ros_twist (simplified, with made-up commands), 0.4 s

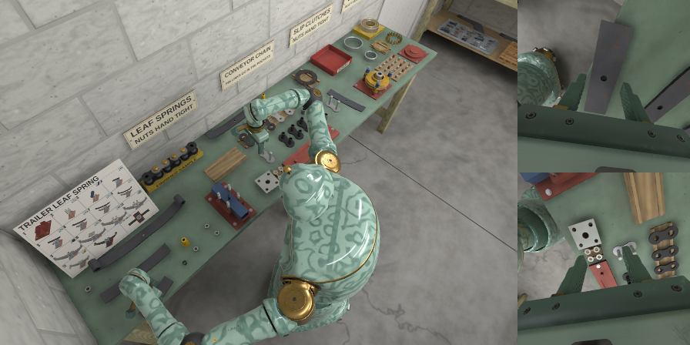R 378 -327 242, 0 0 -100, 78 -62 0, 56. L 601 309 37, -1 0 -100, 97 -23 -1, 54. Base. Camera 162 410 1268, 14 -51 -85, -96 -27 0

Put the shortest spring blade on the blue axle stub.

right_twist: {linear: {x: 0.000, y: 0.000, z: 0.000}, angular: {x: 0.00, y: 0.00, z: 0.00}}
right_gripper: {position: 0.056}
left_twist: {linear: {x: 0.000, y: 0.000, z: -0.046}, angular: {x: 0.00, y: 0.00, z: -0.01}}
left_gripper: {position: 0.054}
cmd_vel: {linear: {x: 0.000, y: 0.000}, angular: {z: 0.000}}
